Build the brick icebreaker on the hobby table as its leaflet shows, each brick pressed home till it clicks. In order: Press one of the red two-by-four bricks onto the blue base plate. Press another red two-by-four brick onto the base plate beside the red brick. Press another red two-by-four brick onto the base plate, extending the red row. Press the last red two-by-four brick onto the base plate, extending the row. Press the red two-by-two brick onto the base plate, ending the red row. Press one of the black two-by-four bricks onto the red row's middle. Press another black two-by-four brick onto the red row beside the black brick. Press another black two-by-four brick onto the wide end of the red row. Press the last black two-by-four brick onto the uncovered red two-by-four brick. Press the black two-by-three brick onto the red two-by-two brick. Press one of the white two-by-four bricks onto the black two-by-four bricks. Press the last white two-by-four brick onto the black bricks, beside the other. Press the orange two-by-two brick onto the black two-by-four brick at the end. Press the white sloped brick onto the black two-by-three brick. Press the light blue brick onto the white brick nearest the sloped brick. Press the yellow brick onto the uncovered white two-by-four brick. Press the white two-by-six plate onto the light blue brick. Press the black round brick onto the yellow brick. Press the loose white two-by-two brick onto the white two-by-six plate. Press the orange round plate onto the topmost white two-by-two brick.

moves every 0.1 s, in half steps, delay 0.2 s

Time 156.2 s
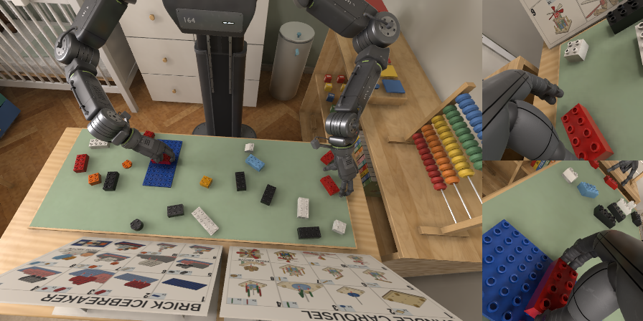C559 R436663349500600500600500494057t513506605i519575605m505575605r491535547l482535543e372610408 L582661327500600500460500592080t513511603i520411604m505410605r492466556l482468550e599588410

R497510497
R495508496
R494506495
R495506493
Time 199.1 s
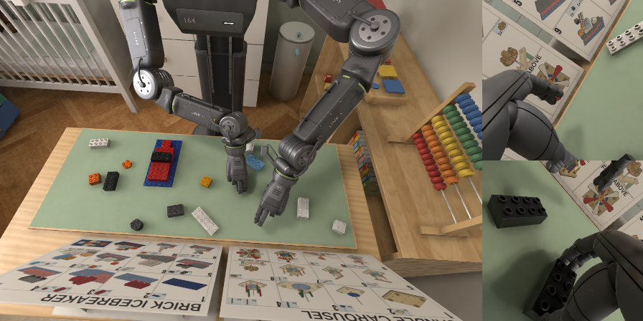C559 R505667330500600500512500401057t513504605i520574605m505574605r492534553l482533548e433621388 L523653302500600500548500588080t512511603i520411604m506411606r492466555l483467550e572568366

Rt503544488r500500498l500500498
Rt503542489i498478497m499479495r500500498
R498504499t503541490i498479498r500500498l500501498
Rt503540491i498480498m499480496r500500498
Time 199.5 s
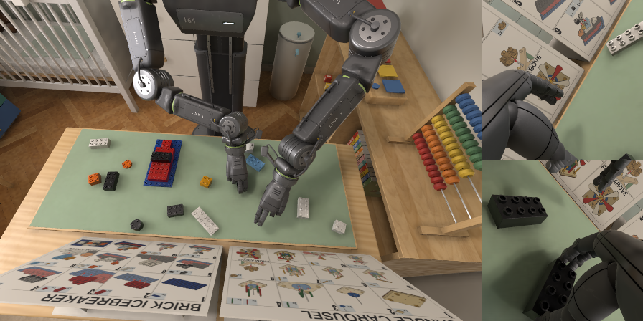C559 R505667330501600500512500401057t512504605i521574605m506574605r492534550l482533545e432621388 L523653302500600500548500588080t512511603i520411604m506411606r492466555l483467550e572568366

Rt503537492i498481498m499481496r500501498
R490492499500498500500t504543489i498478497m499478495l500501499e501492493
R475472502500494500500t504544488i498477497e476484479
R442458506500480500500t504545488r499501499l500501499e430482477
R403458512500458500500e380482484
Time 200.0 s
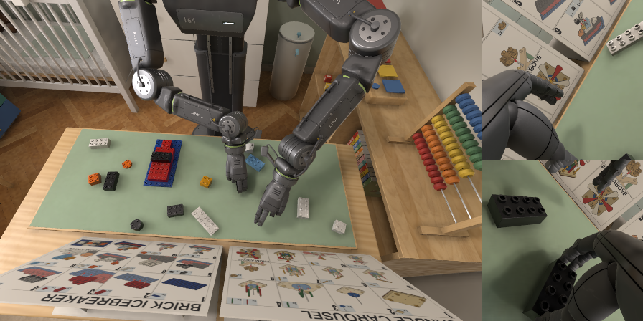C559 R504666330500600500512500401057t513504605i520574605m505574605r492535548l482534544e432620388 L523653302500600500548500588080t512511603i520411604m506411606r492466555l483467550e572568366

R371466516502434501500m500477495
R355472519502416501500
R355478519503406500500e337442516
R360480520501402498500
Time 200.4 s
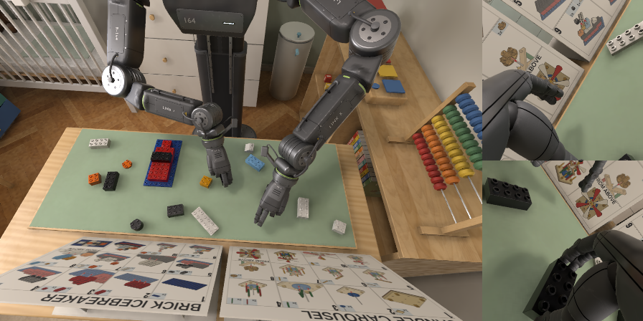C559 R485658333500600500545500411057t513504605i520574605m505574605r491536547l482535543e404615386 L523653302500600500548500588080t512511603i520411604m506411606r492466555l483467550e572568366

R361482518501400498500 L500504497
R360480517501400498500
R356480515503408500500
R358482513503418497500
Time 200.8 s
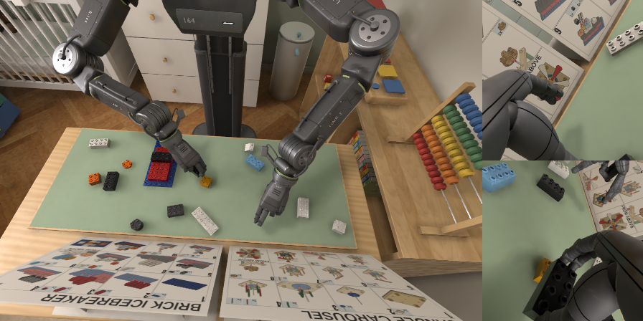C559 R461654337499600500587501451057t513504605i520574605m505574605r491536547l482535543e379601389 L523653302500600500548500588080t512511603i520411604m506411606r492466555l483467550e572568367

R376492513503434497500
R408504509503456497500
R444512505501476498500
R472512499
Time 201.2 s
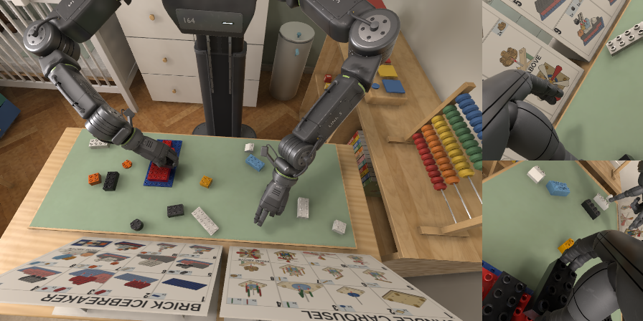C559 R441652340500600500599500488057t513504605i520574605m505574605r491536547l482535543e371594394 L523653302500600500548500588080t512511603i520411604m506411606r492466555l483467550e572568367

R486508498502496501500
hold
hold
hold
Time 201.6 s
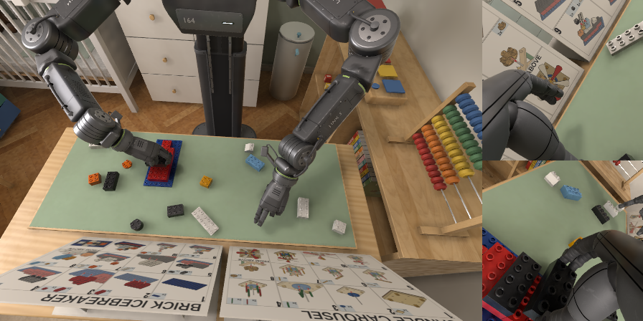C559 R436653341500600500600500496057t513504605i520574605m505574605r491536547l482535543e369594395 L523653302500600500548500588080t512511603i520411604m506411606r492466555l483467550e572568367

R498504496
R498508496
R498526496
R497546497
R494544500
R495530503
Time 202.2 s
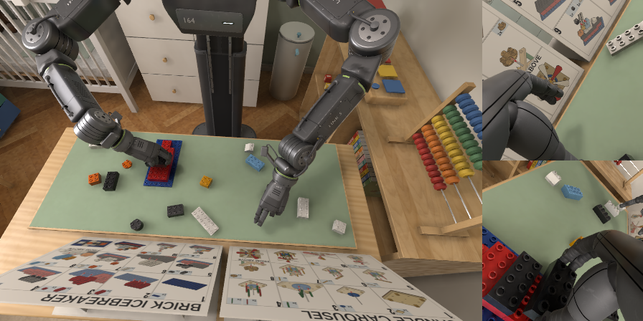C559 R436655341500600500600500496057t513504605i520574605m505574605r491536547l482535543e370595395 L523653302500600500548500588080t512511603i520411604m506411606r492466555l483467550e572568367

R495516503
R496510502
R498508499
R503506497
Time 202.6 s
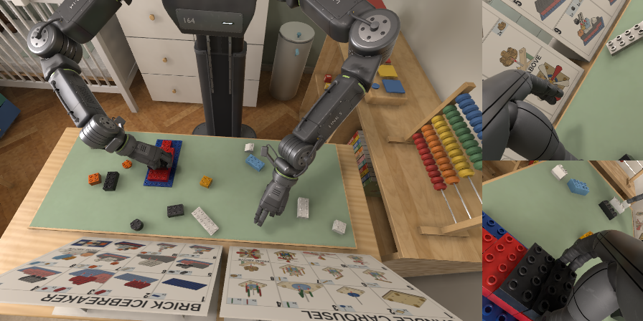C559 R436659341500600500600500496057t513504605i520574605m505574605r491536547l482535543e370596396 L523653302500600500548500588080t512511603i520411604m506411606r492466555l483467550e572568367

hold
R503506497
R498506496
R497508495
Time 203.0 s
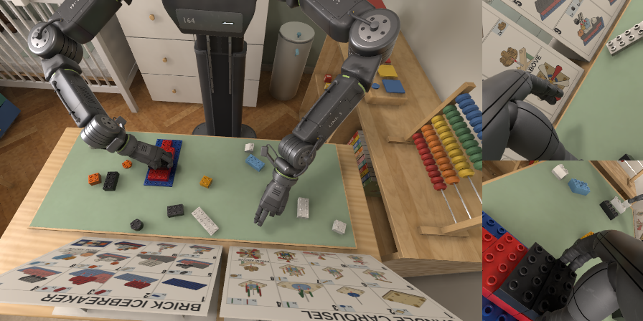C559 R436660342500600500600500496057t513504605i520574605m505574605r491536547l482535543e370597396 L523653302500600500548500588080t512511603i520411604m506411606r492466555l483467550e572568367

R494514495
R494522495t502545488r500501499
R494528495
R494532495
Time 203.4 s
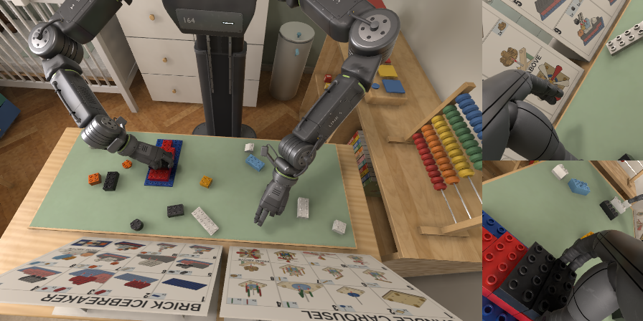C559 R437660341500600500600500496057t513504605i520574605m505574605r491536547l482535543e371597396 L523653302500600500548500588080t512511603i520411604m506411606r492466555l483467550e572568367

R494532495t503545487m500478495
R494528495502500501500
hold
hold
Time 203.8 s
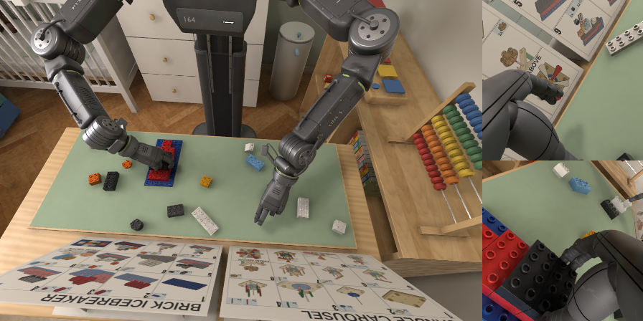C559 R437661341500600500600500496057t513504605i520574605m505574605r491536547l482535543e371598395 L523653302500600499548501588080t512511603i520411604m506411606r492466555l483467550e572568366

R496516499t501524498i499488500m499489499 L504510514500498500500
R497508500500500500500t499500500i499500500m500500501 L511520536500496500500
R497504500t500499500i500501500m500501500 L519534558502492501500
Rt500499500i500502500m500501500 L523544569502488501500
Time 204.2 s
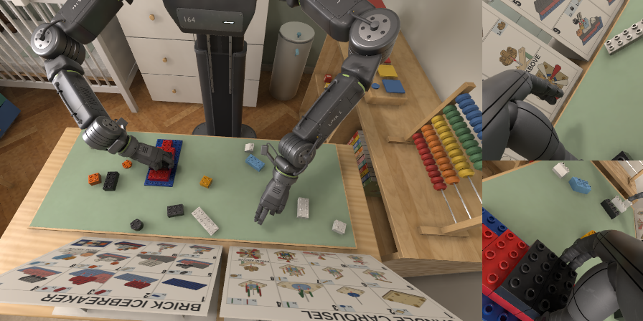C559 R437661341500600500600500496058t513503604i520574605m506574605r491536547l482535543e371598395 L523653304500600499548501588080t512511603i520411604m506411606r492466555l483467550e572568367

R497496497t500499500i500502500m500502500 L521544562500488500500
R496488499t500498500i500502500m500502500 L517538548
R487468494t500492499i500507500m500508500r500499503l500499502 L508524528
R473456488500504500500t500490499i500509500m500513500l501498503
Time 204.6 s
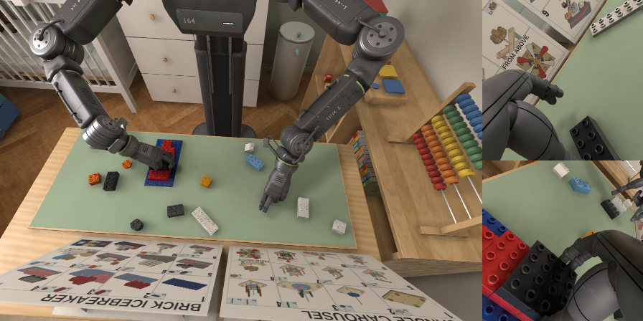C559 R437660342500600500600500496063t513500604i520577605m506576605r491536547l482535543e371598396 L527660315500600499542501591080t512511603i520411604m506411606r492466555l483467550e581575374

R447464479500530500500t500490499i500508500r500498506l501498505
R422484471500560500500i500506499r500500503l500500503
R412504470501582498500t500498500r500500503l500500503e453468552
R415516470500590500500r500500502
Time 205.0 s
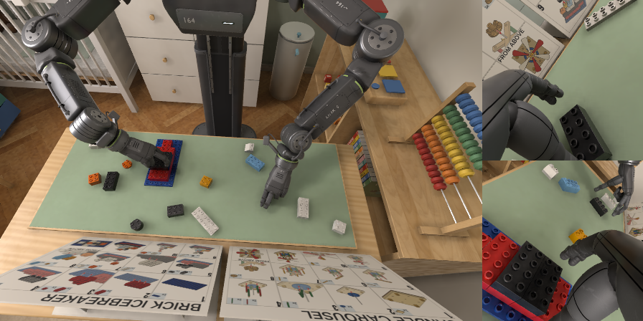C559 R431654340499600500599501486081t513490603i520587605m506589605r491534551l482533547e368594397 L528662317500600499541501591080t512511603i520411604m506411606r492466555l483467550e583577377

R423522474500594500500l501499502
R430524475500594500500l500500501
R430524475498594499500r500500501l500500501
R430526475498592499500
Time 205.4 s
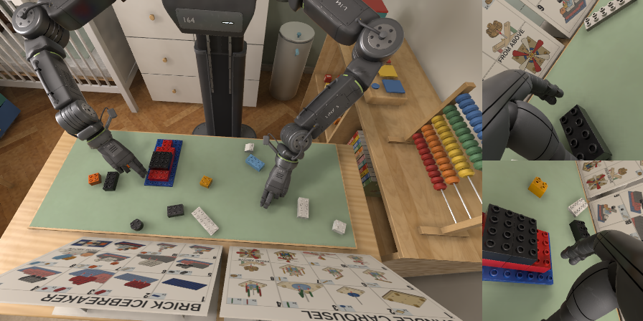C559 R416656335500600501572501431081t513489603i520588605m506590605r491535554l482533549e360589407 L528662317500600499541501591080t512511603i520411604m506411606r492466555l483467550e583577377

R428526473497590500500
R428526473499582502500r500499501
R433524474499568502500
R443520478500550500500
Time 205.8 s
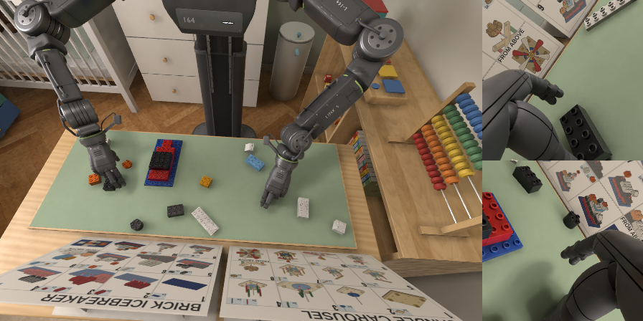C559 R405659332500600500532500405081t513489603i520588605m506590605r491535555l482533550e359591411 L528662317500600499541501591080t512511603i520411604m506411606r492466555l483467550e583577377

R463516485500528500500
R481510492
hold
hold
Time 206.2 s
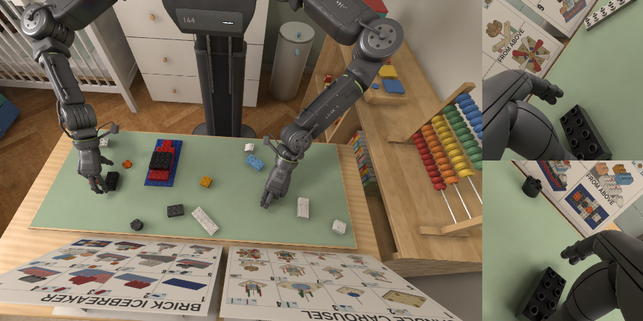C559 R397661329501600500505500400081t513489603i520588605m506590605r491534555l482533550e360594413 L528662317500600499541501591080t512511603i520411604m506411606r492466555l483467550e583577377

R497506497502500501500
hold
hold
R498504496500500500500 L497524497501498498500t500493502i500502501m500502500
L497540497501496498500t500487501i500508501m500508499
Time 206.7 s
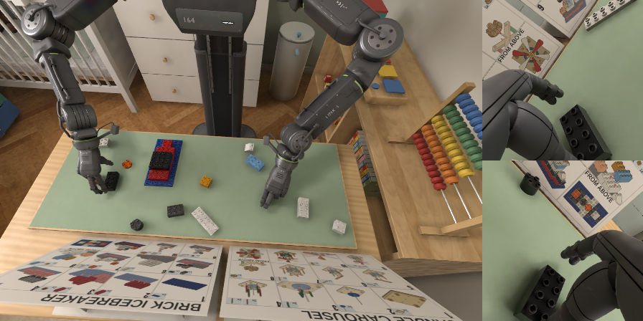C559 R396661329500600500504500400081t513489603i520588605m506590605r491534555l482533550e360594413 L528662317500600499541501591080t512511603i520411604m506411606r492466555l483467550e583577377

L497540497t500485501i500511501m500511500
Lt500489500i500510500m500512500
L498510499t500496500i501506499m500512500
Lt500499500i501495499m500505500
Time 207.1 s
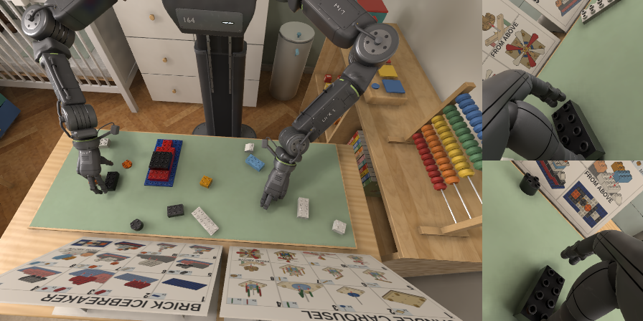C559 R397661329500600500504500400081t513489603i520588605m506590605r491534555l482533550e360594413 L528666317500600500540500592068t513499605i519419607m506418605r492466555l483467550e581580376

Lt500489500i500501501m500502500
Lt502470496i499510501m500509499r500500498l500500499
Lt503456489i498521500m499518497l500500498
L495500496t503457487i499522499m499524495r500500497
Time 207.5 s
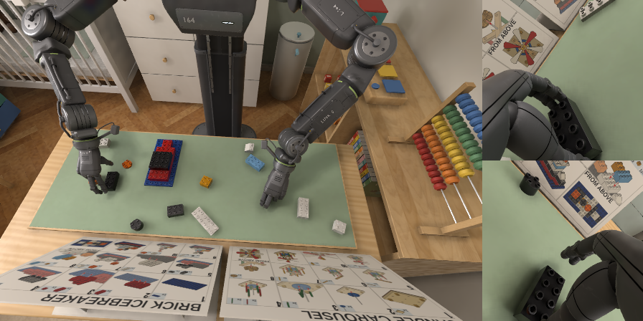C559 R397661329500600500504500400081t513489603i520588605m506590605r491534555l482533550e360594413 L528667318500600500540500592060t513495605i520421606m506423605r492466555l482467550e581581376

L482482500500502500500t503457487i499523499m499525495l501500498
L458462503500508500500i499523498r500500498l501500498e510472501
L416456510502522501500r500500498
L376464516502536501500r500500498l500500498
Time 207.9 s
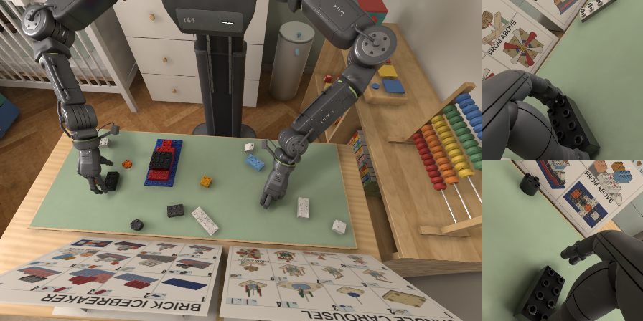C559 R397661329500600500504500400081t513489603i520588605m506590605r491534555l482533550e360594413 L526665318500600500540500591057t513492605i520422606m505422605r492466552l483467547e581579376

R497506497 L350474519500550500500
L340482522500560500500t504457486r500500498l500500498e429474445
L337484522500568500500
L339484523503572500500
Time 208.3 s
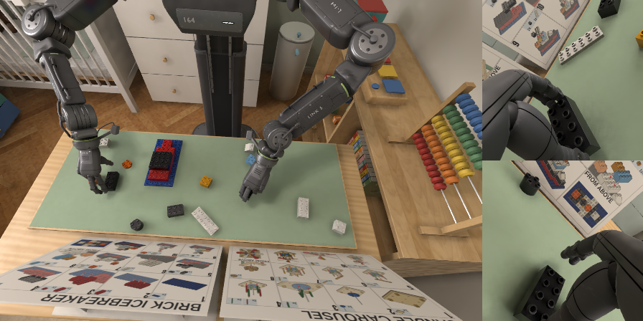C559 R397661329500600500504500400081t513489603i520588605m506590605r491534555l482533550e360594413 L505659321500600500560500580057t513493605i520423606m505423605r492466550l482467545e570575367

L338484520503574500500t503457486r500499498l500499499e382444447
L340484516500574500500e389474464
L338484517500572500500e406522481
L338484520500568500500e420552495
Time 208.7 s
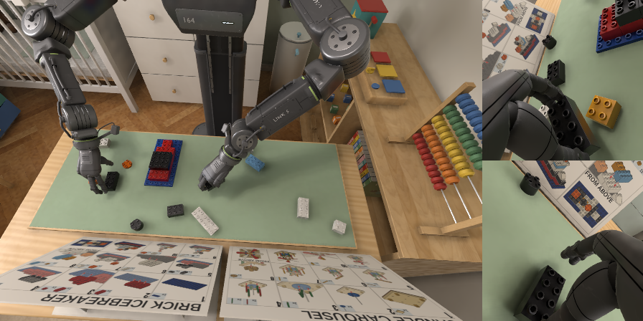C559 R397662329500600500504500400081t513489603i520588605m506590605r491534555l482533550e360594413 L477656326501600501588499547057t513492605i520423606m505423605r492466548l482467544e546567356

L343488521502560501500e412560502
L353492519500550503500r499499499l500499500e407550508
L383504514500536503500e418538509
L418514507499522502500
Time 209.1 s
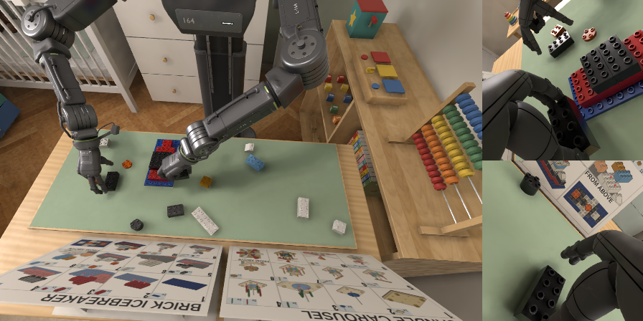C559 R397661329500600500504500400081t513489603i520588605m506590605r491534555l482533550e360594413 L449652330501600501600499509057t512492605i520423606m505423605r492466548l482466543e527578356

L457516501
L480512496
hold
L497506495500500500500
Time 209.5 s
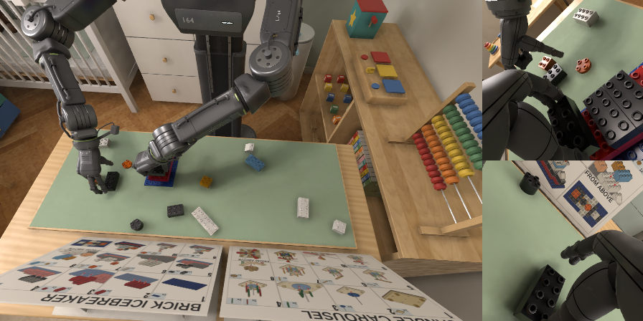C559 R396662329500600500504500400081t513489603i520588605m506590605r491534555l482533550e360594413 L436653332500600500600500496057t512492605i520423606m505423605r491465547l482465543e518583358

hold
L497508495
L498524496498500499500
L500542497495500496500
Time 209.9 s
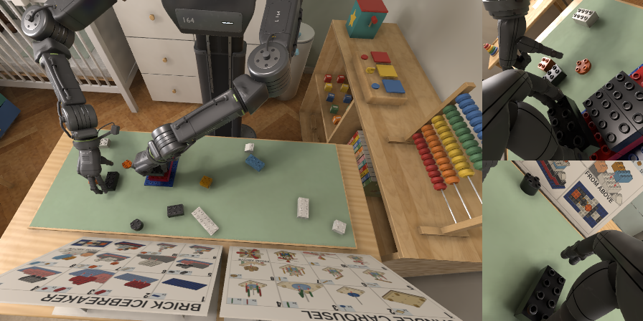C559 R397661329500600500504500400081t513489603i520588605m506590605r491534555l482533550e360594413 L436654333500600500600500496057t512492605i520423606m505423605r491465547l482465543e517583358

L499542502
L495530503
L494516500
hold
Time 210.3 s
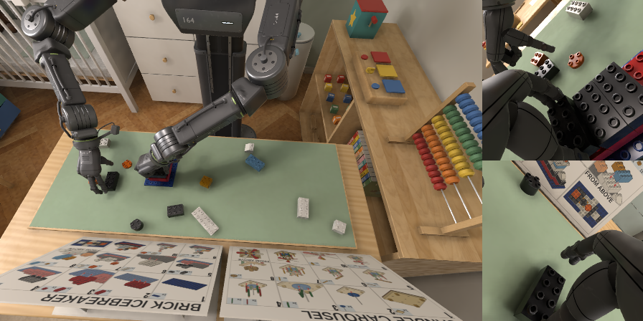C559 R397661329500600500504500400081t513489603i520588605m506590605r491534555l482533550e360594413 L436659334502600498600498496057t512492605i520423606m505423605r491465547l482465543e516586359

L500508494
L502506494
L502506494
hold
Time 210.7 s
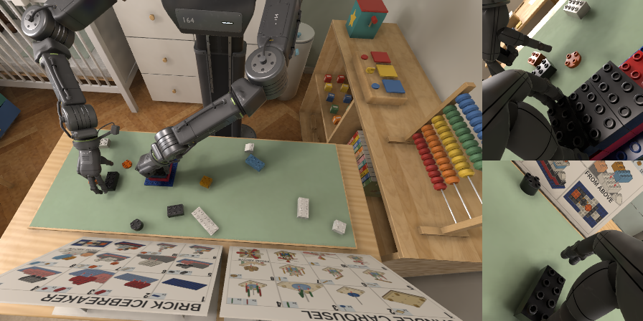C559 R397661329500600500504500400081t513489603i520588605m506590605r491534555l482533550e360594413 L436660334502600498600498496057t512492605i520423606m505423605r491465547l482465543e516586359

L496506492
L494510492
L494516492
L494522492
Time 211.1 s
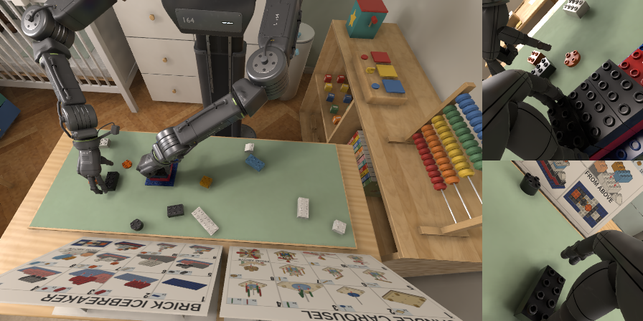C559 R397661329500600500504500400081t513489603i520588605m506590605r491534555l482533550e360594413 L437660334502600498600498496057t512492605i520423606m505423605r491465547l482465543e517586359

L495528493
L495532493
L496532492t504456486i499521499m500522496r500499500
hold
